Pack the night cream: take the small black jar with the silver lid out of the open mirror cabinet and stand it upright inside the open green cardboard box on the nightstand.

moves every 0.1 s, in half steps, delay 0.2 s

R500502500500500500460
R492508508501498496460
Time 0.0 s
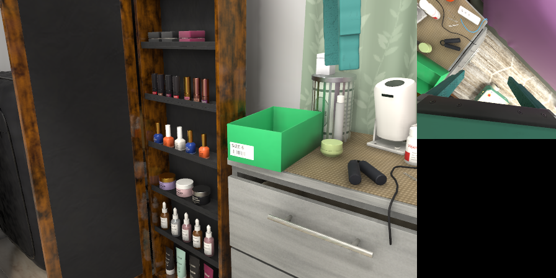C517 R546514388505600493483494402128e486446315

R478520521502494492460
R462532535502490486500
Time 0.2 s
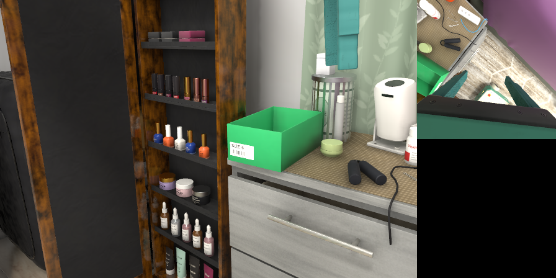C517 R546514388505600493483494402095e486446315

R450542549501488482500
R441550559502486478500
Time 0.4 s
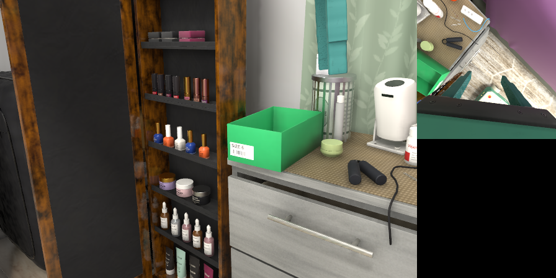C517 R543517391509599494485495401088e484448314

R437554564502484476500
R435554563502484476500
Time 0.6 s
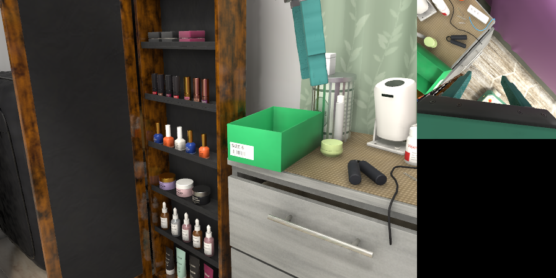C517 R537522396517598495490496401088e482452313

R435554565502484476500
R435554565502484476500
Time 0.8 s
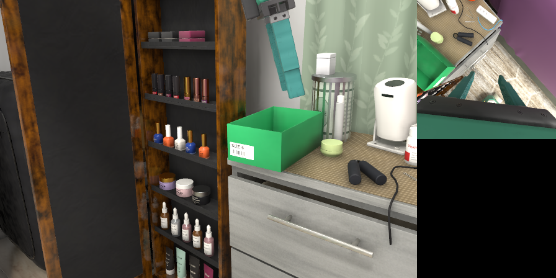C517 R531527403527596497496498400071e480457314

R433554565502484478500
R433554565501484480500e495554534
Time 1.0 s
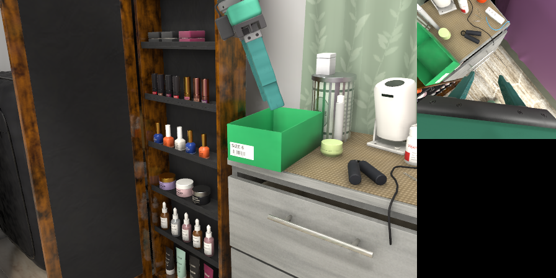C517 R523533410535594499501499400071e478463315

R433554565500486484500e497556541
R432554567502486486500e500554546
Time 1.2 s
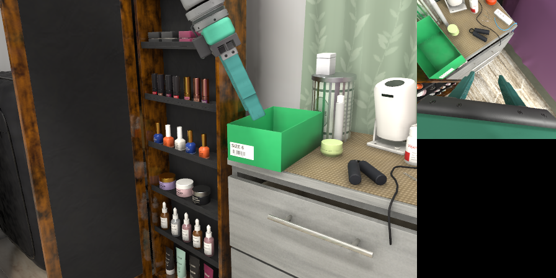C517 R516538417543590502507499400071e477468318

R432556567501484488500e501550550
R432556567501484490500e502548554
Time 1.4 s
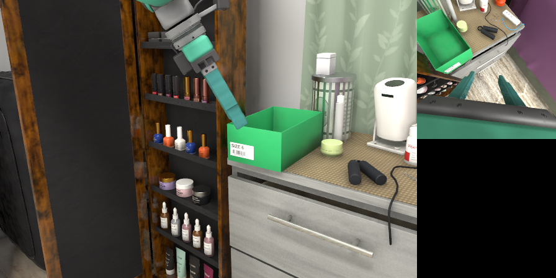C517 R509544424548588505512498401071e477475323

R432556567500484494500e503548559
R434558567499482496500e500546560
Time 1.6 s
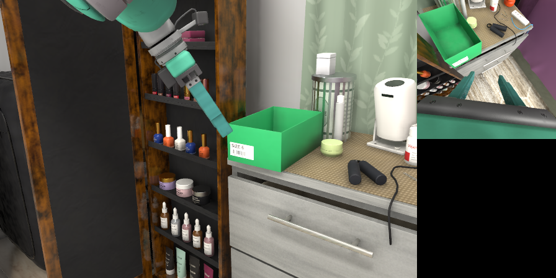C517 R502550431552585508518498402071e477480328

R434560567499482496500e498546562
R436560570501482496500e495544563
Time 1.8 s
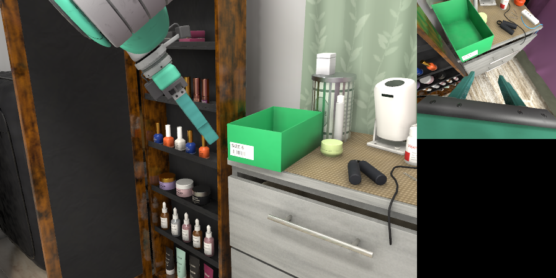C517 R494556439553584511524497403071e477486335

R438560570503482497500e494542562
R440562571503482497500e489540563
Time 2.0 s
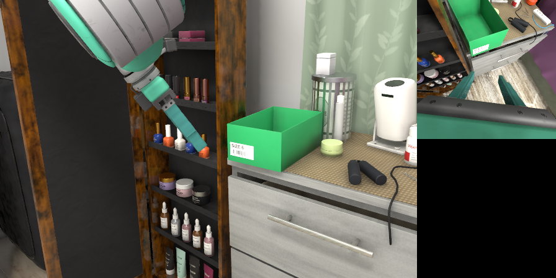C517 R487562446554583514531497405071e477491342

R441564573503482497500e485540562
R449564575503480495500e483538562
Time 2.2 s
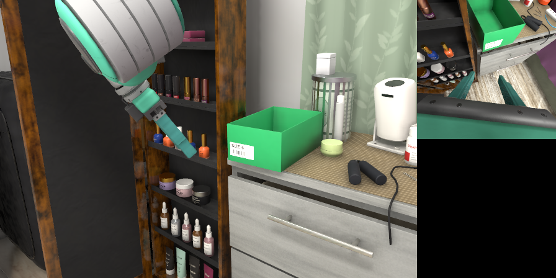C517 R481569453554582519537497407071e476496349

R454566577503480495500e482534559
R464570579505480495500e482530557
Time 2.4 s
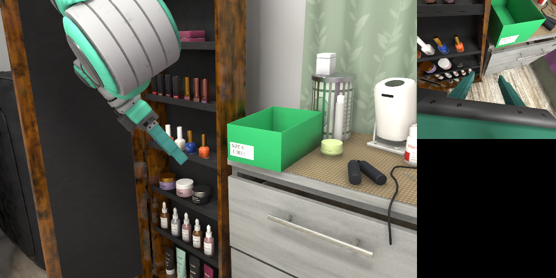C517 R475575462554581523543497410071e474501356

R476574581505478495500e483526555
R491576580507478496500e486520552
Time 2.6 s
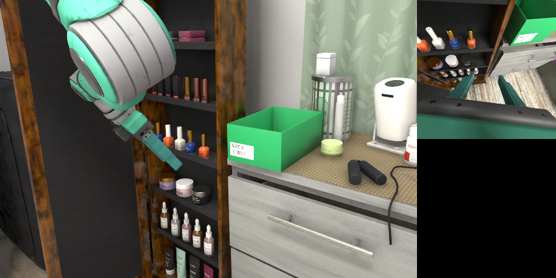C517 R470582470554580528549497413071e472505363

R503576582507478496500e489516549
R514572578507478496500e492512545
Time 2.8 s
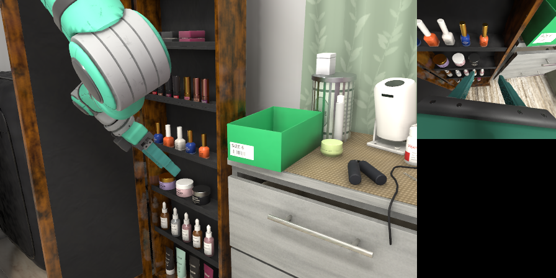C517 R468591479553578533556497417071e470508369

R523566570507480496500
R523554554507484498500
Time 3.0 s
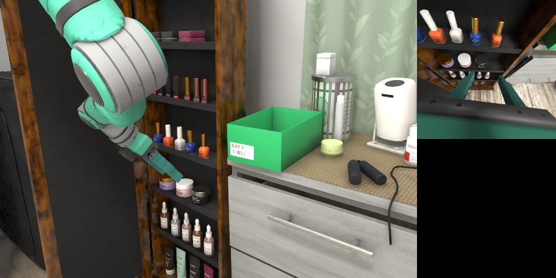C517 R468599487552576539562498422071e468510375

R521538539506488500500
R514522525
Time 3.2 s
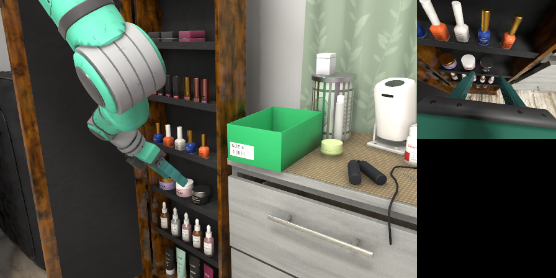C517 R471605494550574544567498426071e466512380

R506510510502496501500
hold
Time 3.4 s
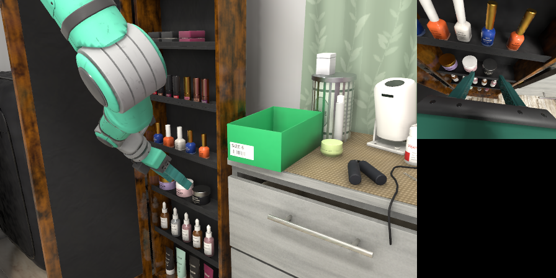C517 R472609498549573547570499428071e466512383

hold
hold
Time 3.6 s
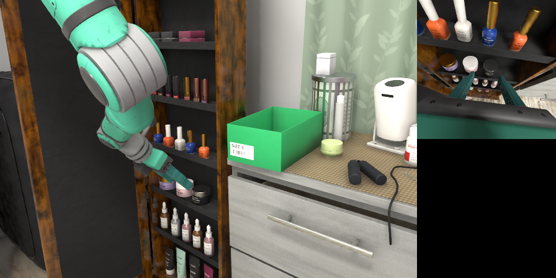C517 R473609499548573548571500429071e466512384

hold
hold
R502504501
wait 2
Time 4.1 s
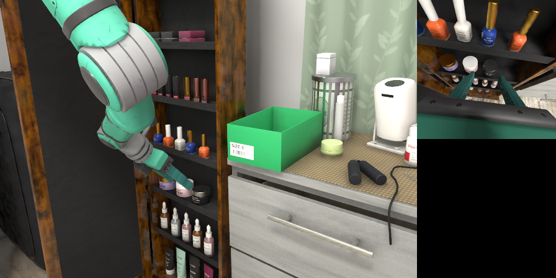C517 R473609499548573548571500429071e467512384

R501504502
R515510506
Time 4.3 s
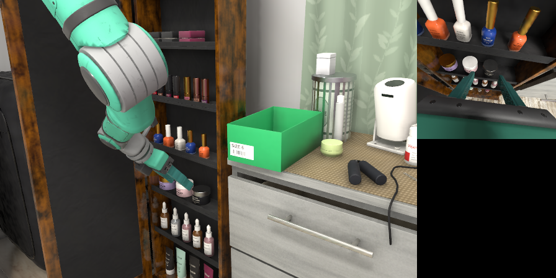C517 R473609499548573548571500429071e467512384

R528520512
R538530519500502500500
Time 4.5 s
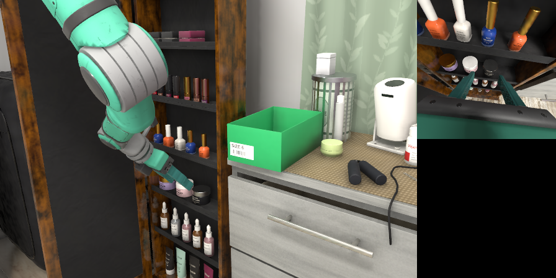C517 R473610499548573548571500429071e466512384

R543536524e489506526
R540542527
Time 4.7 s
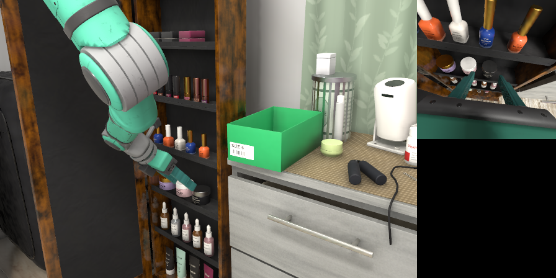C517 R476611500548573548571500429071e467512386

R534544528
R526540526
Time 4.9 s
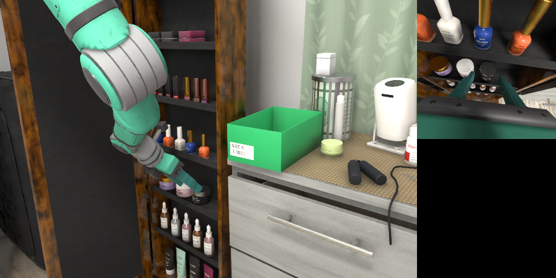C517 R481615503549573547570500429071e465513389

R521534522
R518528519
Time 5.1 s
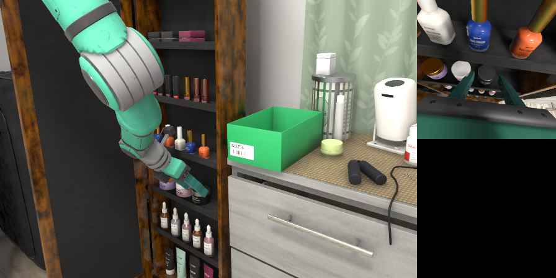C517 R484620506549573547570500429071e464513393

R515524514
R508514508
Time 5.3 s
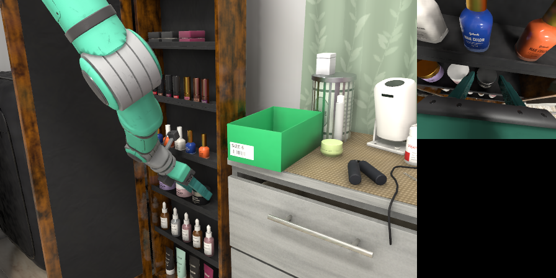C517 R487623508549573547570500429071e462514397

R501506502
hold
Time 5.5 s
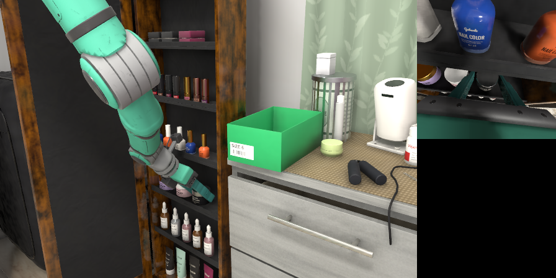C517 R489626510549573547570500429071e461514400

hold
R500502500500500500460
R500502500500500500460
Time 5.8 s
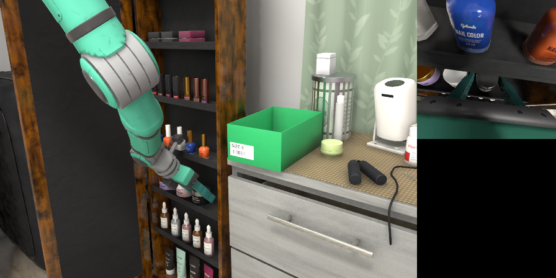C517 R489626510549573548570500429071e461514401

R502504501500500500460
R502504501500500500490
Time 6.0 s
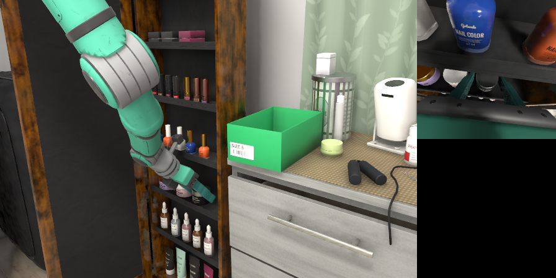C517 R489626510549573548570500429059e461514401

R500500500500500500490
R500486500500500500490
R498470499
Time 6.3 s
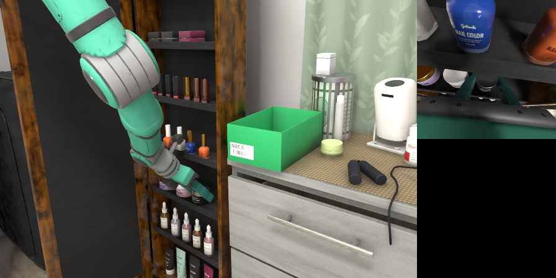C517 R489626510548573548570500429057e461514401

R488468491
R476472475
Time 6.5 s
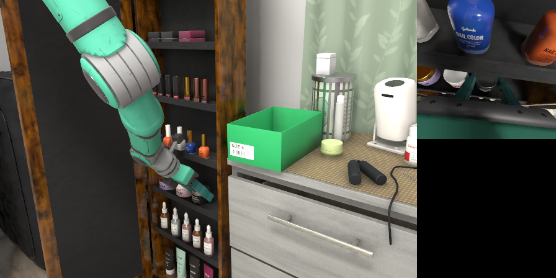C517 R489625510549573548570500429057e462514400

R460484458
R446494446
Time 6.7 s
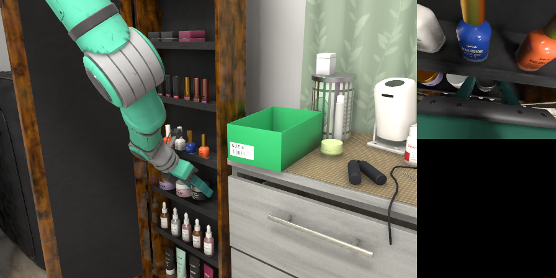C517 R488621509548573548570500429057e464513397

R440492436e496502439
R446480432498500501500e509492436
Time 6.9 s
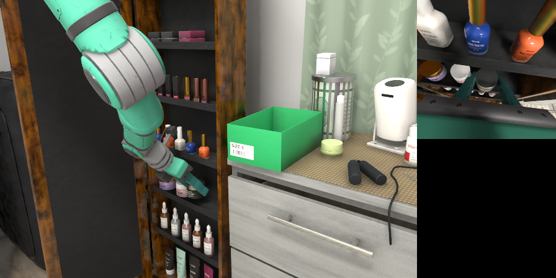C517 R484619505548573548570500429057e464513392

R465458430495498505500e536474435
R484436429492498508500
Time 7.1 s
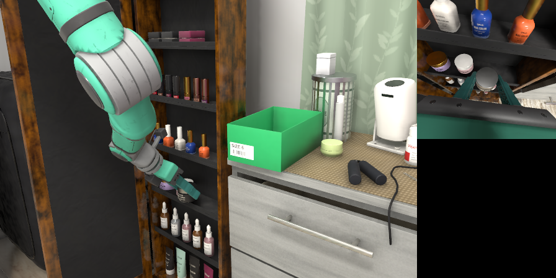C517 R477618498548573548570500429057e464513385

R494426428492498508500
R498422431492498508500
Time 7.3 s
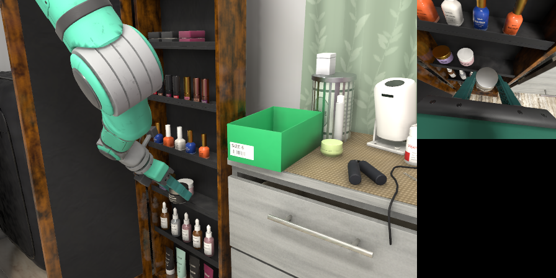C517 R473613490547574547571500429057e467511378

R504420433492498508500e555440440
R509418434492498506500e550438439
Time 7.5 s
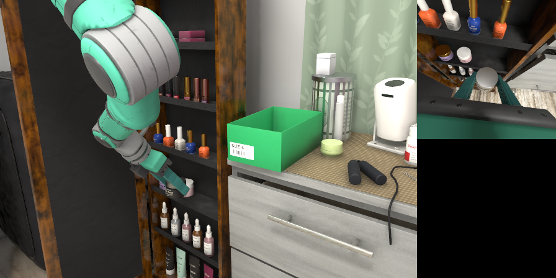C517 R472605482544577545571500430057e474505371

R513416437493498504500e549434443
R518416441495498505500e548428445
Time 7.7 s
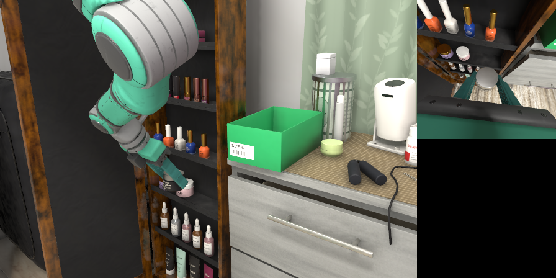C517 R472596475542580543572500430057e480499365

R523416444495498505500e546424446
R531414446497498503500e542418445
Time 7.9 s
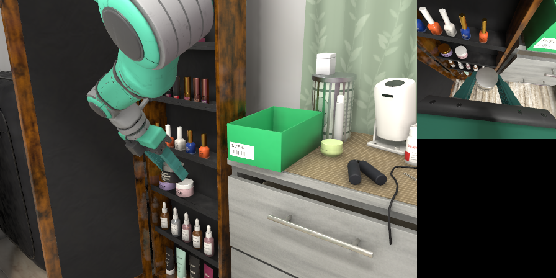C517 R473587468540582542572500431057e485492358

R542414453498498501500e541412449
R552416460e538408452
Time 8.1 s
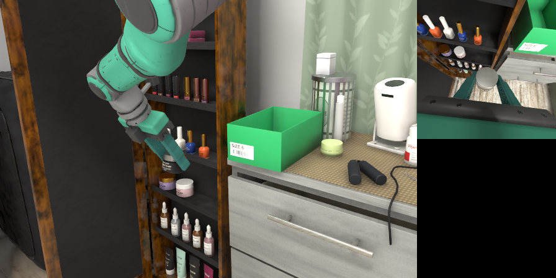C517 R475578462538583541573500432057e489484352

R562420471500498500500e536404458
R572424480502496499500e532402465
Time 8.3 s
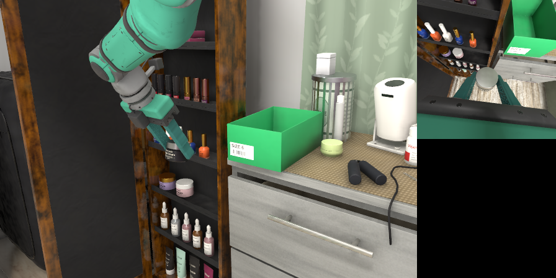C517 R479568456537584540573500432057e493475346

R580432495503496497500e531406475
R589442507503498497500e526416486
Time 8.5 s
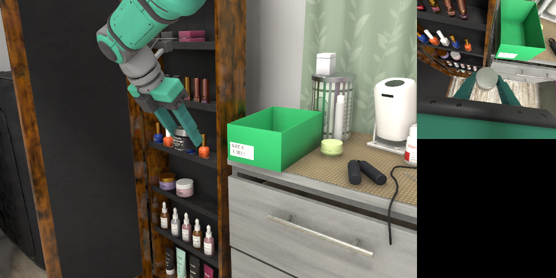C517 R486559453537584540574500433057e497465342

R596454520505498495500e525430500
R597464530508498494500e523442508
